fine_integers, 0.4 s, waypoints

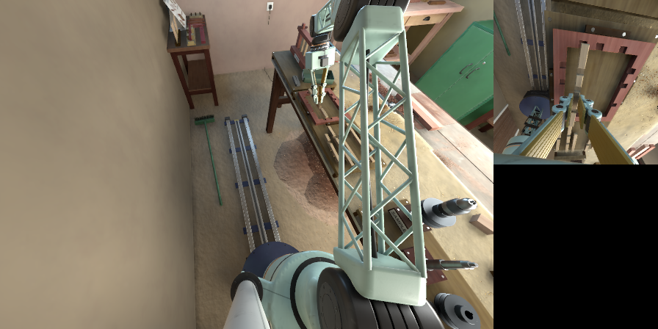R 949 86 62, -33 -32 -89, 48 -87 14, 13. Base. Camera 44 231 688, 49 16 -86, 31 -95 0
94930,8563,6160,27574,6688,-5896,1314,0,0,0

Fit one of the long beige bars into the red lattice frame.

94869,8551,5649,27587,6682,-5810,0,-8,-7,2
